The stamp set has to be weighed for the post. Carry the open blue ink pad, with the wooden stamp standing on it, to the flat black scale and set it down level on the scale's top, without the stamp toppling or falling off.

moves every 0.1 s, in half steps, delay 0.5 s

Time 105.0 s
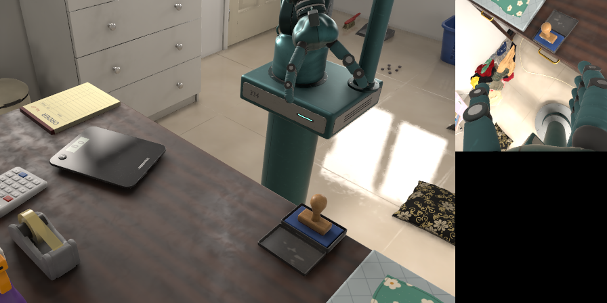C537 R547615455519578440404528506126t500424645i535574647m512574647r488574647l465574647

hold
R499502494502502501500
R496504483505504503500
R494510468511512505500
R490514452517520506500
R485522437523532505500
R479528419524544503500
R477538411518552497500
R477546411507552493500
R477550423497544489500
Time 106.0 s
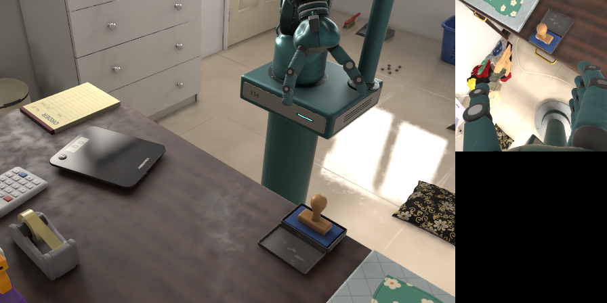C537 R546617449513583445404525516126t500424645i535574647m512574647r488574647l465574647

R481548439492532490500
R487542457490520494500
R495534474492508498500
R498520487
R499508494
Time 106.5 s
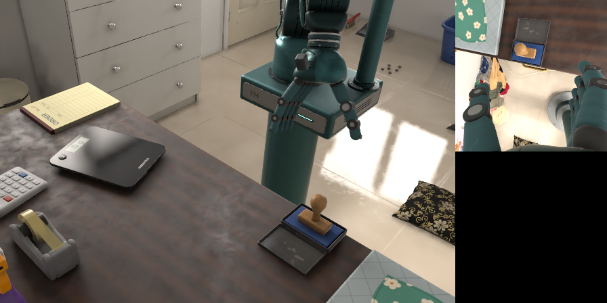C537 R540627428496589454420525555126t500424645i535574647m512574647r488574647l465574647

hold
hold
R500508493503500499500t500502500i500498500m500498500r500498500l500498500
R503518483510500499500t500503501i500499500m500499500r500499500l500499500
R503532472519500500500t500509503i500497501m500497501r500497501l500497501
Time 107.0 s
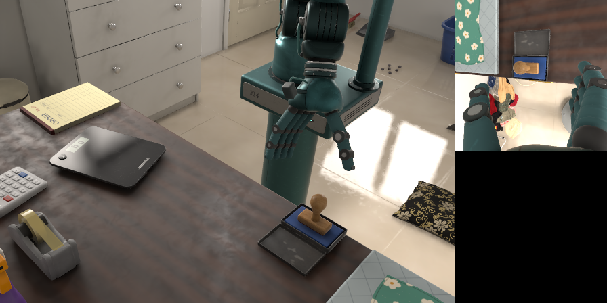C537 R538634422495587451426530560126t500424645i535574647m512574647r488574647l465574647

R505538465526500500500t500501500i500499500m500499500r500499500l500499500
R504544463533502499500t500506502i500498501m500498501r500498501l500498501
R506542464536502499500t500497498i500500499m500500499r500500499l500500499
R505544465534500498500
R504548467533500499500i500501499m500501499r500501499l500501499
R503560469529500499500
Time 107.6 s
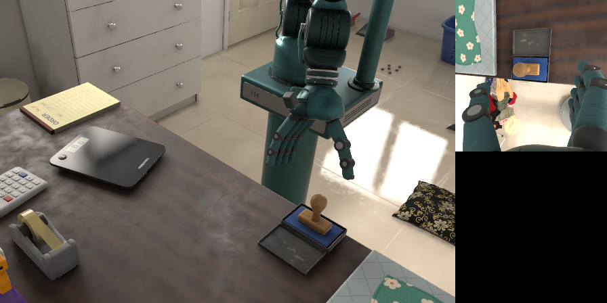C537 R538639418495591459426525563125t500428646i535572647m512572647r488572647l465572647

R503568472523502500500
R502562482513500498500
R504550490
R500534496500500500500
R501528498
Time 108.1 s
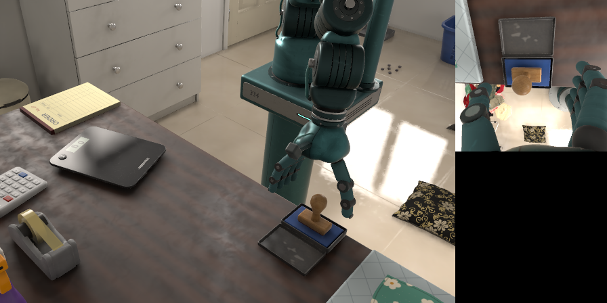C537 R540651409496599488427505568126t500427645i535571646m512571646r488571646l465571646

R500514500
hold
hold
Rt500504500i500496500m500496500r500496500l500496500
Rt500508500i500493500m500493500r500493500l500492500
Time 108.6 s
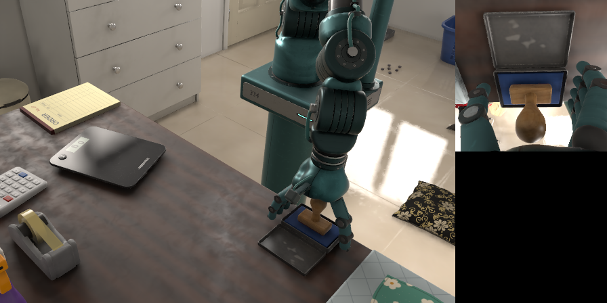C537 R540664406496600496427500569126t500426644i535571646m512571646r488571646l465571646

Rt500510500i500490500m500490500r500490500l500489500
Rt500510500i500494500m500494500l500491501
Rt500505502i500498501m500499501r500498501l500496502
Rt500511503i500497501m500497501r500497501l500495502
Rt500516503i500495501m500495501r500495501l500492502
hold
Rt500516502i500494501m500493501r500493501l500491502
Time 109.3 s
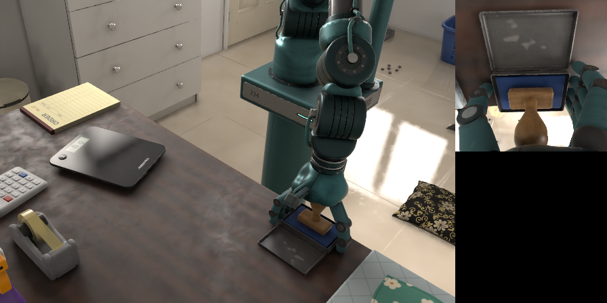C537 R540665406496600497427499569111t500433644i535562647m512562647r488563647l465565646

Rt500515501i500493501m500492501r500492501l500491501
Ri500492501
hold
R501498498
R501488498
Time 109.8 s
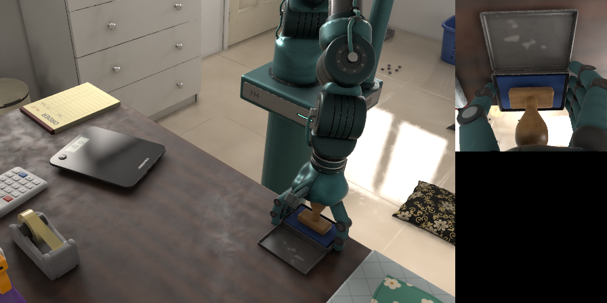C537 R540665406496600497427499569106t500438646i535561647m512561647r488561647l465562647

R498474499
R494458501
R492454505
R492462505
R493478503
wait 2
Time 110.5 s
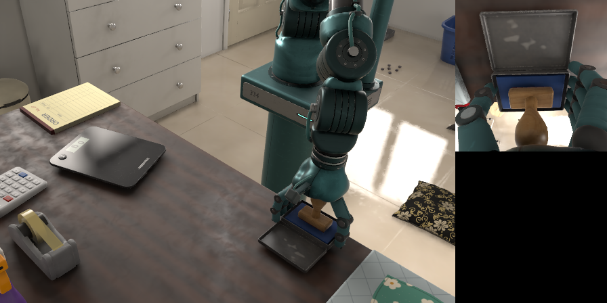C537 R540660406496600496427500569106t500437645i535560647m512561647r488561647l465561646

R499500502
Rt500516502l500495501
R493498503
R485498509
R468496518500498500500
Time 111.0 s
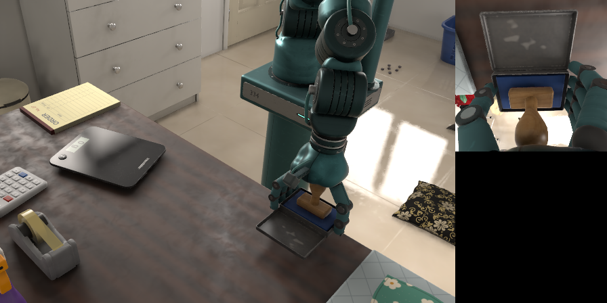C537 R538655407496600496427500569106t500437645i535560647m512561647r488561647l465561646

R450494528500496500500
R431494540500494500500
R416492549500492500500
R404494556500492500500
R402492557500490500500
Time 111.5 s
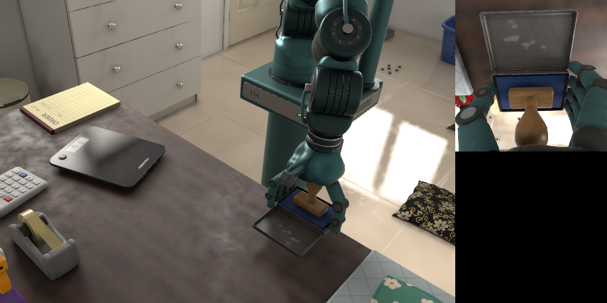C537 R535655409496600496427500568106t500437645i535560647m512561647r488561647l465561646

R401494559500488500500
R401494559500488500500
R400496560500488500500
R401496559502488501500
R401496559502486501500
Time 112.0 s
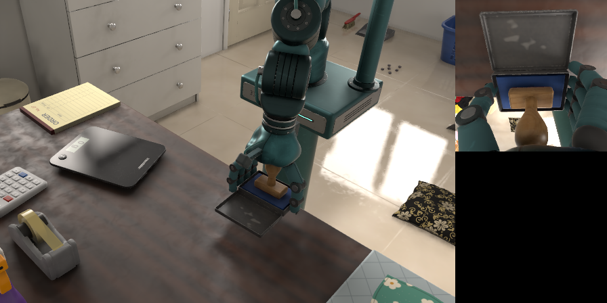C537 R514653421497600496422500563106t500437645i535560647m512561647r488561647l465561646

R399496558499486502500
R398498559499488502500
R401500559502488501500
R401502559502488501500
R401504559500490500500
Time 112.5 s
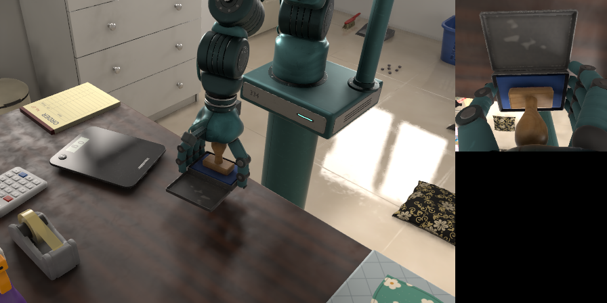C537 R488652436497600496416500554106t500437645i535560647m512561647r488561647l465561646

R398506559500492500500
R402508557500492500500
R408512554499494502500
R416518549501496503500
R437524538502498501500
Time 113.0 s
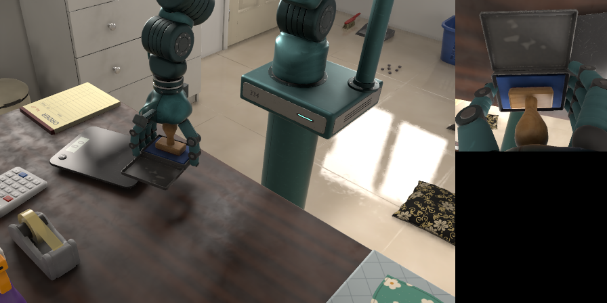C537 R462652451498600495410500544106t500437645i535560647m512561647r488561647l465561646

R455526527
R476526513
R490520505
R496514502
hold
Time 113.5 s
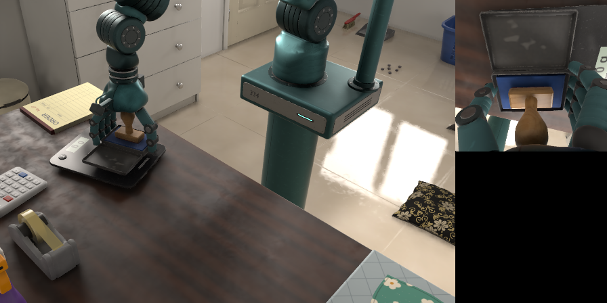C537 R440656464498600495408500540106t500437645i535560647m512561647r488561647l465561646

hold
Rt500512502i500495501m500495501r500494501l500496501
R503502499t500504500i500498500m500498500r500498500l500499500
R503500499t500499500i500501500m500501500r500501500l500501500
hold
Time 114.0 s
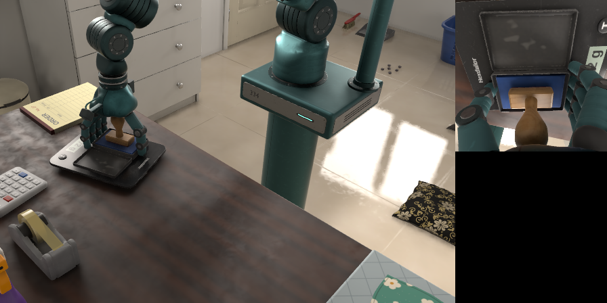C537 R436660466497600496408499540106t500437645i535560647m512561647r488561647l465561646

R500498500i500501500m500501500r500501500l500501500
R500496500498500499500t500500501i500501500m500501500r500501500l500501500
R500488500t500497500i500503500m500503500r500503500l500503500
R500474500497500501500t500493500i500507500m500507500r500507500l500507500
R502456501493500507500t500493500m500509500l500509500
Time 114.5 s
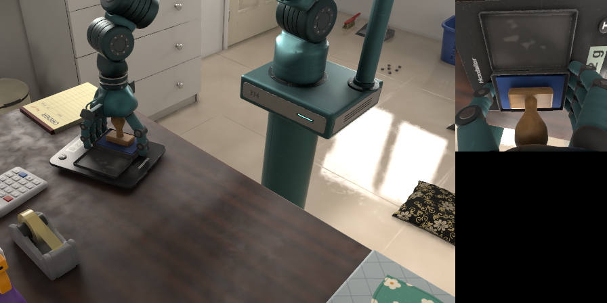C537 R437660466497600496408499540109t500435645i535562647m512562647r488562647l465562646

R506440506488500516500t500492500i500506500m500508500r500506500l500504501
R511428509481500528500t500494500i500506500r500505500l500505501
R514426511475500536500r500504500l500503500
R519428514471502539500
R521436515470502541500
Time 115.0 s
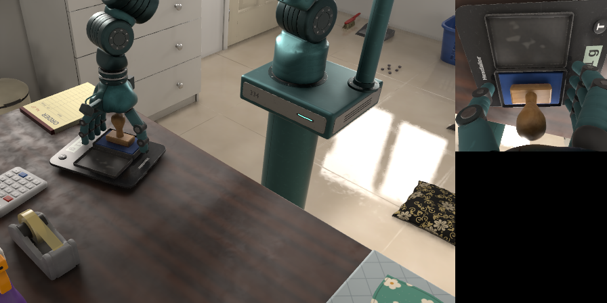C537 R437655466496600493408499540121t500430645i535568647m512569647r488569647l465570646

R525440520470500541500
R532440524470500541500
R535446526474500535500
R534454525478500529500
R527468521485500521500
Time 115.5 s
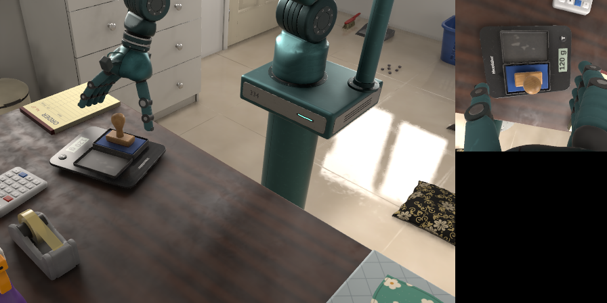C537 R440637469466590472412480543126t500424645i535574647m512574647r488574647l465574646

R520480517490502513500
R512492507
R503496502
hold
hold
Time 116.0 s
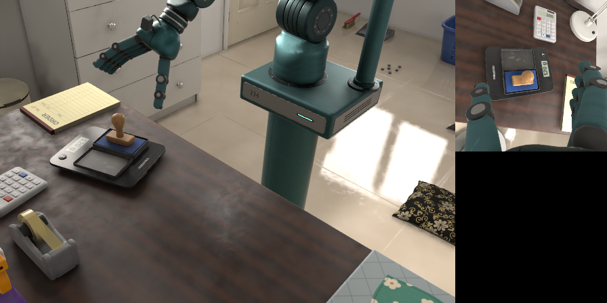C537 R448624475443569455420465548126t500424645i535574647m512574647r488574647l465574646

hold
hold
hold
hold
hold
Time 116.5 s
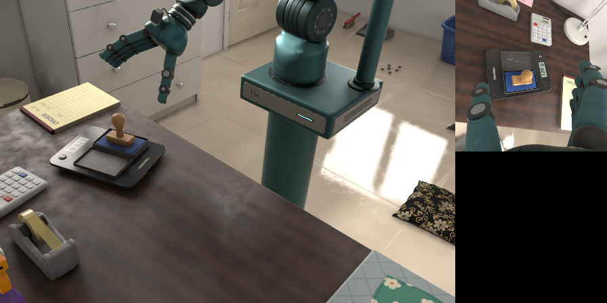C537 R449623476441567454421465550126t500424645i535574647m512574647r488574647l465574646

hold
hold
hold
hold
hold
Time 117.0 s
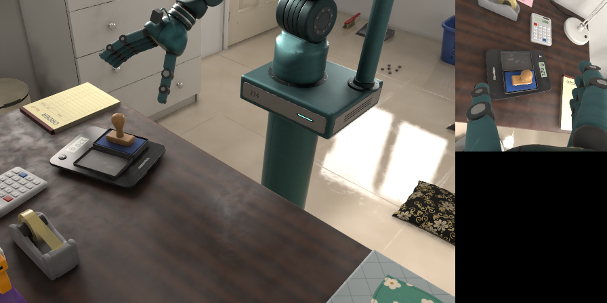C537 R449623476441567454421465550126t500424645i535574647m512574647r488574647l465574646

hold
hold
hold
hold
hold
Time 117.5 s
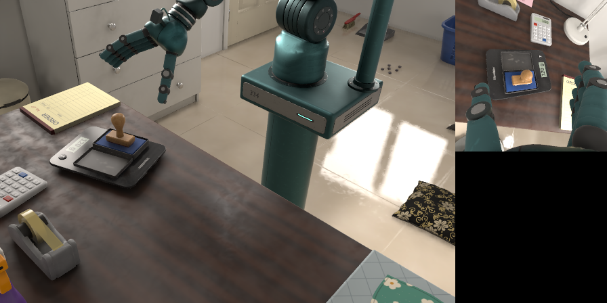C537 R449623476441567454421465550126t500424645i535574647m512574647r488574647l465574646

done
